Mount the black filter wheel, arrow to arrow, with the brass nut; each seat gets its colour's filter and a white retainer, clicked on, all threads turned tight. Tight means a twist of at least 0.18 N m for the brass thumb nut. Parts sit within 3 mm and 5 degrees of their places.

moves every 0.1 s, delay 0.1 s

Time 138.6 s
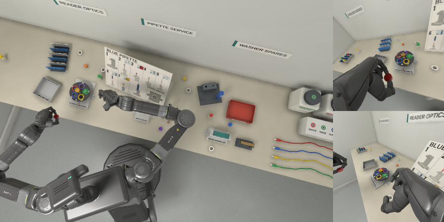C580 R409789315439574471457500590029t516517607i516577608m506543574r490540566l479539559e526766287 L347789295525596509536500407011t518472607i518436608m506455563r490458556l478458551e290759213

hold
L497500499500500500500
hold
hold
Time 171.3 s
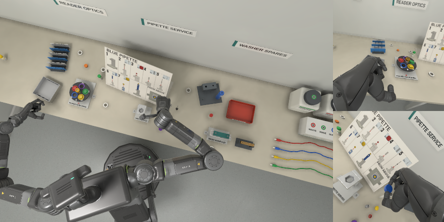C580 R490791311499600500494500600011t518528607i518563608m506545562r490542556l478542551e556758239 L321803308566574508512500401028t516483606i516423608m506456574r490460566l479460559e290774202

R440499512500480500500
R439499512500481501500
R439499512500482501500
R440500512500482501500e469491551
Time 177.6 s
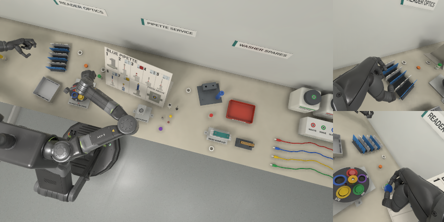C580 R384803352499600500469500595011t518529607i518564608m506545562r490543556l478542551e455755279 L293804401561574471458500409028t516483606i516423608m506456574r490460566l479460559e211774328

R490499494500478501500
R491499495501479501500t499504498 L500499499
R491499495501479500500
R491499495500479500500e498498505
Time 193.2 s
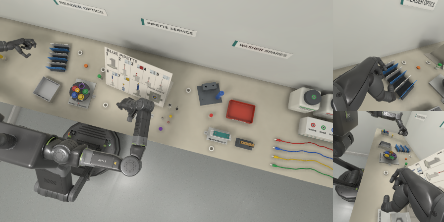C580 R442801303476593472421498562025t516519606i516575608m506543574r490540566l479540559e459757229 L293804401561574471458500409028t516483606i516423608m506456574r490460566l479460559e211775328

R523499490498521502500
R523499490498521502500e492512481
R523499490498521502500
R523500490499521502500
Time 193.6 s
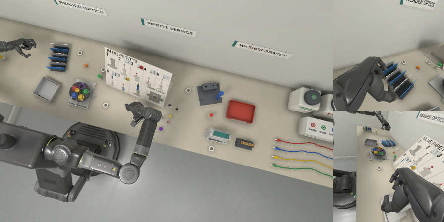C580 R450801300467592478442498581025t516519606i516575608m506543574r490540566l479540559e456761221 L293803401561574471458500409028t516483606i516423608m506456574r490460566l479460559e211775328

R523500490499521502500
R523500490499521502500
R523499489499521502500
R524499489499521502500
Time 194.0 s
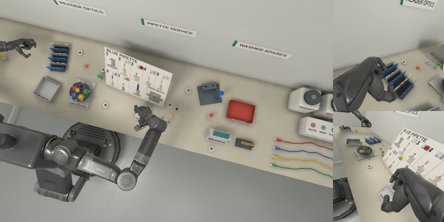C580 R461801296458590489471498596025t516519606i516575608m506543574r490540566l479540559e452766212 L293803401561574471458500409028t516483606i516423608m506456574r490460566l479460559e211775328

R524500489499521503500
R525501489500521503500e490509485
R524503489500520502500e491509487
R525503489500521502500e490510487
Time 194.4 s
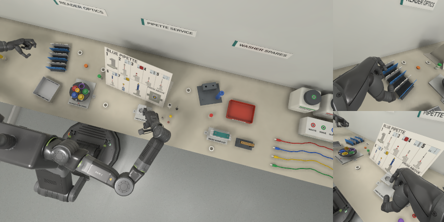C580 R469801293453588499495499600025t516519606i516575608m506543574r490540566l479540559e450768208 L293803401561574471458500409028t516483606i516423608m506456574r490460566l479460559e211775328

R525505489500521502500e491507488
R524507489501521503500
R524512489501521503500
R523514489501521502500
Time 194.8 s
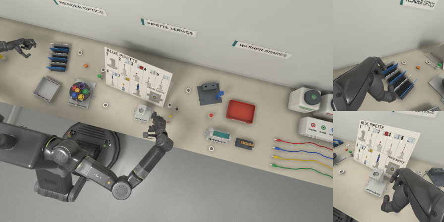C580 R480804288452586515527499596025t516519606i516575608m506543574r490540566l479540559e445771202 L293804401561574471458500409028t516483606i516423608m506456574r490460566l479460559e211775328

R521518490501521502500
R519522490501521502500
R515527492501521502500
R511530494501521502500
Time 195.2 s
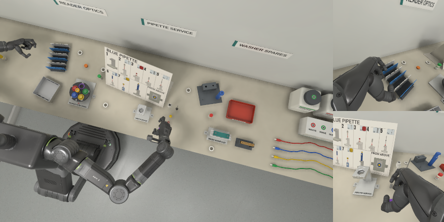C580 R488811285454585528550499587025t516519606i516575608m506543574r490540566l479540559e442773198 L293803401561574471458500409028t516483606i516423608m506456574r490460566l479460559e211775328

R506533496502520502500
R503532497502518501500
R500530499501515501500e489507491
R499526500501513501500e492506494
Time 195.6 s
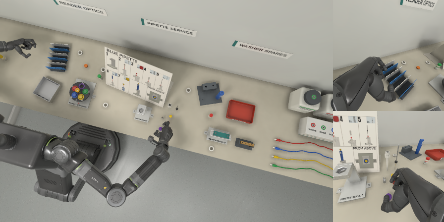C580 R491823284461582541571499570025t516519606i516575608m506543574r490540566l479540559e438775193 L293803401561574471458500409028t516483606i516423608m506456574r490460566l479460559e211775328

R499520501501508500500e495505497
R499515500e498505500
R500508500e500503501
Re500503501
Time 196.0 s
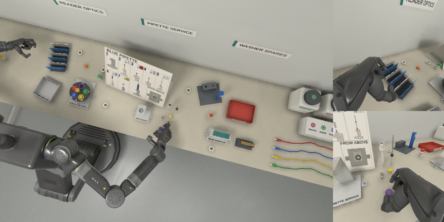C580 R491832284466582546579498561025t516519606i516575608m506543574r490540566l479540559e436777192 L293803401561574471458500409028t516483606i516423608m506456574r490460566l479460559e211774328

R500500501
hold
hold
hold
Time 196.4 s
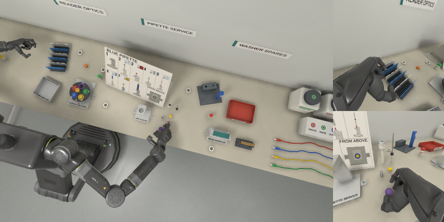C580 R491833284466582546579498561025t516519606i516575608m506543574r490540566l479540559e436778192 L293803401561574471458500409028t516483606i516423608m506456574r490460566l479460559e211774328

hold
R500499501
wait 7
R500504501t501505500i501495500
R500510501499501501500
R500513502t501504500i501495500
R500512501i500495500
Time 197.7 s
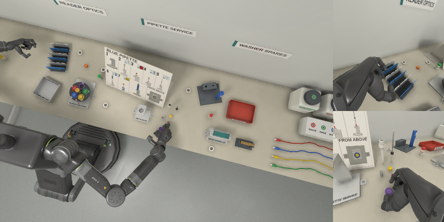C580 R491835284466582546579499561020t516522606i517571608m506543574r490540566l479540559e436779193 L293803401561574471458500409028t516483606i516423608m506456574r490460566l479460559e211774328

R500509501i500495500
R500506500t500502500i500495500
Rt500503500i500495500
Rt501504500i501495500
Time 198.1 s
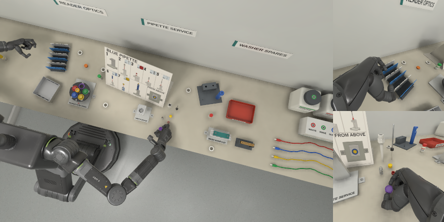C580 R492839284465582546580500561015t517524606i517565608m506543574r490540566l479540559e436780194 L293803401561574471458500409028t516483606i516423608m506456574r490460566l479460559e211774328

Rt501504500i501495500
Rt500501499i500499499
Rt499503499i500497498m500500498r500500498l500500499
Rt500505498i501495497m500500497r500500497l500500497
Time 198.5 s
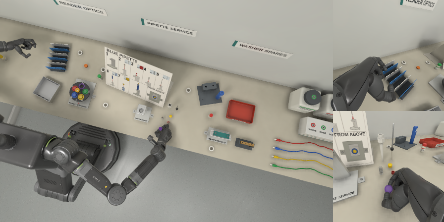C580 R492839284466582546580500561012t517526607i518563608m506543574r490540566l479540559e436780194 L293803401561574471458500409028t516483606i516423608m506456574r490460566l479460559e211774328

Rt500505498i501494497m500500497
R500494501t500506498i501492497m500500497r500500497
R500485501m500500497r500500497l501501498
R499471501500498499500m500500497l501501498
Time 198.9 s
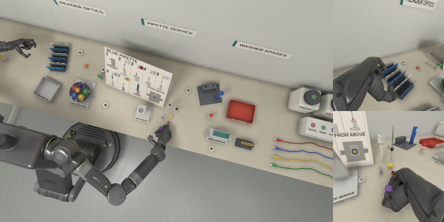C580 R492838284466582546580500561010t517528607i518563608m506543571r490540562l479540556e436780194 L293803401561574471458500409028t516483606i516423608m506456574r490460566l479460559e211774328

R497457501500493500500m500500497r500500497l501501498
R491447502500489500500m500500497l500500498
R481446504500486500500m500500497r500501497l500500498
R468453506500485500500
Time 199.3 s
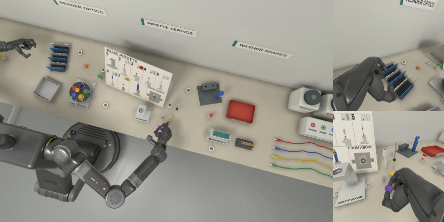C580 R490821284462582542573499568010t517528607i518563609m507543567r490540559l479541554e437775192 L293803401561574471458500409028t516483606i516423608m506456574r490460566l479460559e211774328

R456464507500483500500m500500497r500501498l500501498e494496493
R448475509500482501500e492500492
R443485509500481501500m500501498r500501498e493502494
R442493510500480501500e494503495
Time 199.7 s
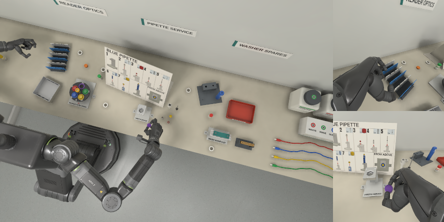C580 R472808286453582532556499583010t517528607i518563609m507544564r490541557l478541552e435772189 L293803401561574471458500409028t516483606i516423608m506456574r490460566l479460559e211774328

R442497510500480500500e496503497
R441499511500479500500
R442500510500479501500
R444499511500479501500
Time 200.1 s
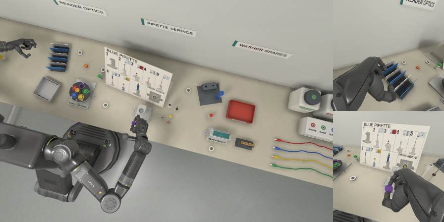C580 R449808289447583519532499595011t517528607i518563609m507544563r490542556l478541551e433773188 L293804401561574471458500409028t516483606i516423608m506456574r490460566l479460559e211775328

R445499513500479501500e511498510
R446499517500479500500e517499517
R448499520500479500500e523495523
R449500524500479500500e529493532
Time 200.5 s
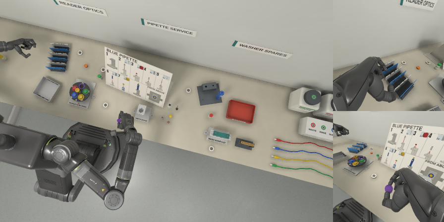C580 R427807293443582503504500600011t517528607i518563609m507544563r490542556l478541551e437772191 L293803401561574472458500409028t516483606i516423608m506456574r490460566l479460559e211774328

R451499527500480501500
R453499531500480501500
R454499534500480501500
R455500538501479500500
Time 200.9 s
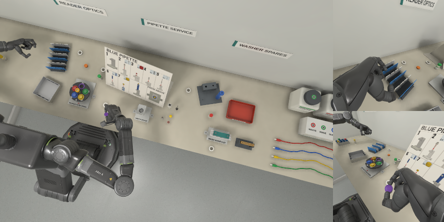C580 R406807305445582484473500596011t517528607i518563609m507544563r490542556l478541551e453765213 L293803401561574471458500409028t516483606i516423608m506456574r490460566l479460559e211775328

R457500541501480500500
R459499544500480500500
R460499546500480500500
R459499548501481500500
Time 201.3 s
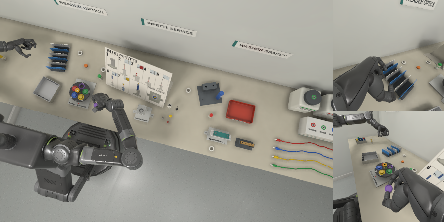C580 R392807318450582471450500587011t517528607i518563609m507544563r490542556l478541551e460755238 L293804401561574471458500409028t516483606i516423608m506456574r490460566l479460559e211775328

R458500548501482500500
R458501547501482500500
R459503546501483501500
R461508543501485501500e468506571
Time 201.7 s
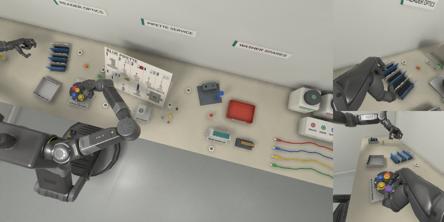C580 R376808336459582460430500571011t517528607i518563609m507544563r490542556l478541551e456749273 L293804401561574471458500409028t516483606i516423608m506456574r490460566l479460559e211774328

R464514538500487500500e466511561
R472520529500489500500e470520547
R483525518501492500500e480527528
R494525508501495500500e489523514
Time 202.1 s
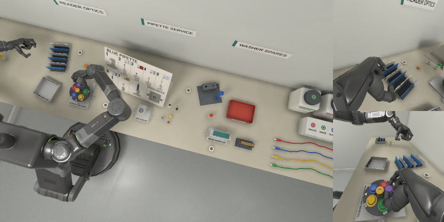C580 R363814350467582453418500557011t517528607i518563609m507544563r490542556l478541551e443753298 L293804401561574471458500409028t516483606i516423608m506456574r490460566l479460559e211774328

R499519502e495514505
R500513499e497508503
hold
hold
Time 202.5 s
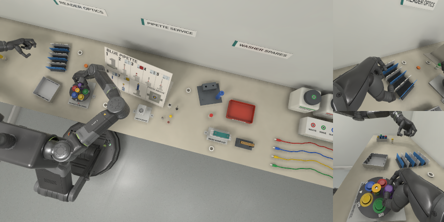C580 R362822351468582452416499555011t517528607i518563609m507544563r490542556l478541551e440760302 L293804401561574471458500409028t516483606i516423608m506456574r490460566l479460559e210774328

R501499499
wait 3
R501499498
R502499497
hold
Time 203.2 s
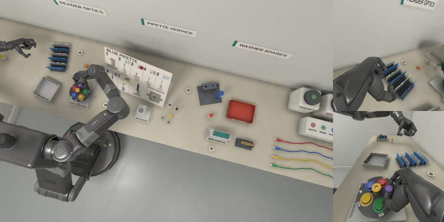C580 R362822351468582453417499555011t517528607i518563609m507544563r490542556l478541551e440760301 L293804401561574471458500409028t516483606i516423608m506456574r490460566l479460559e210774328

hold
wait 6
R499503500
R499507501
R499510500
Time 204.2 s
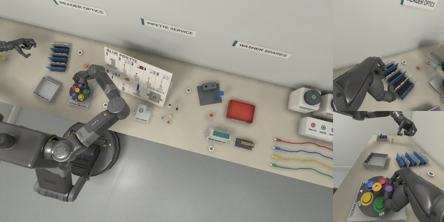C580 R362822351468582453417499555011t517528607i518563609m507544563r490542556l478541551e440761301 L293804401561574471458500409028t516483606i516423608m506456574r490460566l479460559e210774328

R501509500
R501508499
R501505499
R500502499
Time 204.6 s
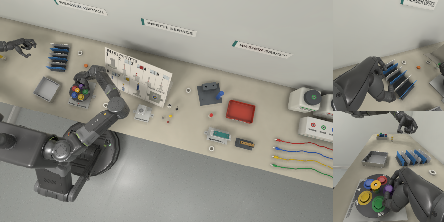C580 R362826351468582452416500555011t517528607i518563609m507544563r490542556l478541551e440763302 L293804401561574471458500409028t516483606i516423608m506456574r490460566l479460559e210774328

hold
hold
R501499499
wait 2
R501499499500501500500t500503499i501496498 L509499497
R501499499500502500500t500499500i500499500 L519499495
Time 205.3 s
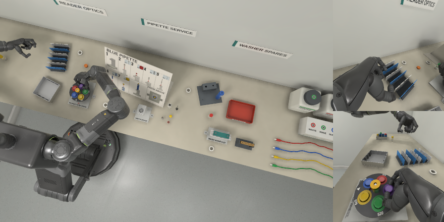C580 R362827351468582453417500555011t517528607i518563609m507544563r490542556l478541551e439764302 L293804401561574471458500409028t516483606i516423608m506456574r490460566l479460559e210774328

R501499499500503500500i500501500 L535498492
R501499499500503500500t500498500i500502500 L547498491501500501500
R501497499t500498500i500503500 L555498489501501502500
R500495499t500497500i500503500 L558498488501501502500
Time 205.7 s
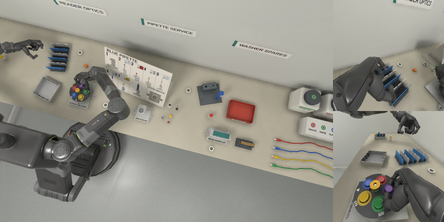C580 R362827351466582454419500558014t517526607i517566609m507544563r490542556l478541551e440763301 L310804398560575471457500410028t516483606i516423608m506456574r490460566l479460559e217776333

R500489499t499492499i499509499m500499504r500500503l500499501 L557498488501501502500e528501522
R500483498t498490500i499511499m500500506r500499504l500498505 L558498487502501502500
R500476498t499493500m500500507r500498508l500499504e503486497 L557498488502501502500
R502471498500502501500i499504499m500500506l500499503e505483495 L559499487502501503500
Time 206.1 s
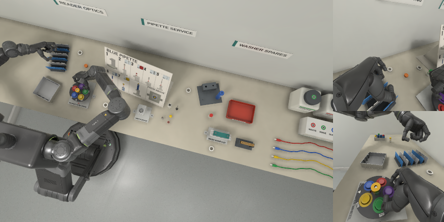C580 R362823351466582454419500558027t516518607i517575608m507544567r490541559l478540554e441761301 L329803395557577472456500410028t516483606i516423608m506456574r490460566l479460559e225777340

R511464495499506501500m500500505l501499503e513479484 L558498488502500503500
R522460489498511502500r500500502e521478471 L558498488502500503500
R534464483498516502500m500500502r500500502l501499503 L558498488502501502500
R543475478498518503500 L558499487502501502500
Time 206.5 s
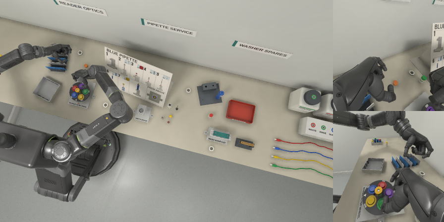C580 R367809349461581456425499566029t516516607i516577607m507544573r490540565l479539558e446754295 L352804391554579473455500411028t516483606i516423608m506456574r490460566l479460559e241777349

R548486475497519503500 L558500488502501502500
R549492476497519503500l500501501e522500440 L557502488502501503500e552498509
R548496476497518503500e517501441 L555508489502501502500e552499505
R548498476498518503500 L553515489502501502500e551502501
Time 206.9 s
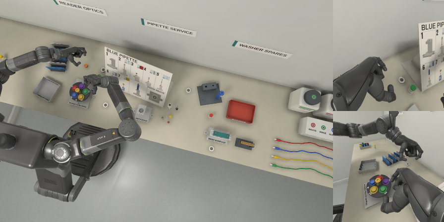C580 R388803340446577467447499585029t516516607i516577607m507544574r490540566l479539559e458752266 L377805387550582473453500412028t516483606i516423608m506456574r490460566l479460559e266777354

R544499477498516503500 L546525490502500502500
R541499479499513502500 L539535491502500502500
R534499482499509501500 L525542494502500501500
R526499486499506501500 L513543497502500501500
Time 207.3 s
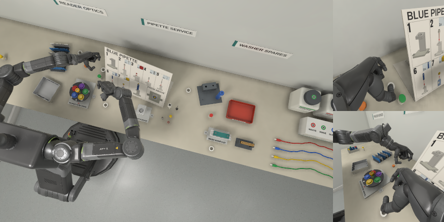C580 R402803333438575476463499593029t516516607i516577607m507544574r490540566l479539560e461754251 L392816384548584475452501412028t516483606i516423608m506456574r490460566l479460559e279780353

R518499491 L504539500
R511499494 L501532500
R505499496 L499523500e503508496
L499514499500501500500
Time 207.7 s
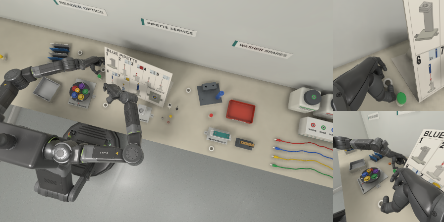C580 R409803330437574478466499594029t516516607i516577607m507544574r490540566l479539560e461755243 L395830384547585476452501412028t516483606i516423608m506456574r490460566l479460560e284787350

L498506499
L499502499
hold
hold
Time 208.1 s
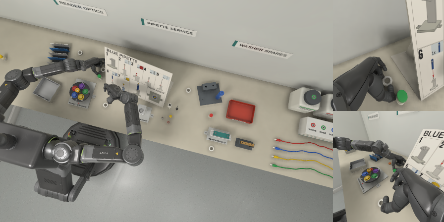C580 R410803329437574478466500594029t516516607i516577607m507544574r490540566l479539560e461755242 L395833384547585475452501413028t516483606i516423608m506456574r490460566l479460559e284788349

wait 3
R497499500 L498498500
hold
hold
L499498499
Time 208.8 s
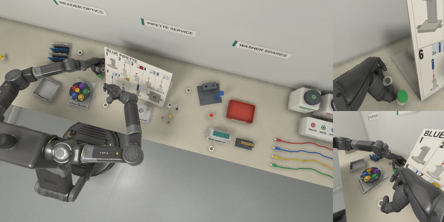C580 R409804330437574478466500594029t516516607i516577607m507544574r490540566l479539560e461755243 L394833384547585475452501412028t516483606i516423608m506456574r490460566l479460559e284788349

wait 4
R499498500
hold
hold
L498504500500499500500t501495500i500505500
L498510501
L498514501i500505500
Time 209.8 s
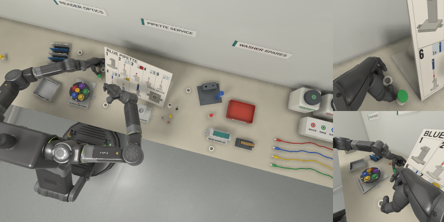C580 R409803330437574478466500594029t516516607i516577607m507544574r490540566l479539560e461755243 L394834384547585476452501412025t516481606i516425608m506456574r490460566l479460559e284789349

L499512500i501505500
L499509499t500499500i500505500
L499506499t500499500i500505500
Lt500498500i500505500
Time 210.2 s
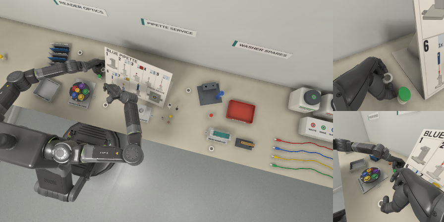C580 R409803330437574478466500594029t516516607i516577607m506544574r490540566l479539560e461755243 L394839384547585476452501412019t517478606i517431608m506456574r490460566l479460559e285791348

L499500500t501496500i500501500
Lt500499499i500501499r500500499
Lt500497499i501503498m500500498r500500497l500500498
Lt499495498i501506497m500500497
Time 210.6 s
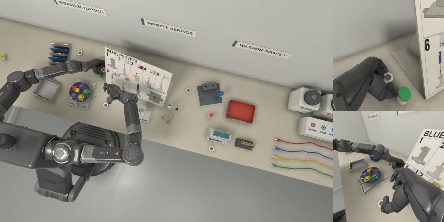C580 R409803330437574478466500594029t516516607i516577607m506544574r490540566l479539560e461755243 L394840384547585476452501412017t517477606i517433607m506456573r490460565l479460559e285791348

Li501506498m500500497r500500497l501500497
Lt500494498i501507498m500500497r500500497
L499494499m500500497l501499498
L499486499m500500497r500500497l500500498
